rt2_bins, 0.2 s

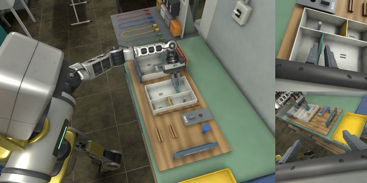R 344 -196 1138, 38 76 -53, 86 -50 -9, 110. L 506 440 879, 22 -61 -76, -94 -34 0, 18. Base. Camera 410 -185 1677, -12 57 -81, 99 10 -7

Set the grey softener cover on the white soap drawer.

0 128 128 128 128 128 128 0 128 128 133 128 128 128 214 128 128 128
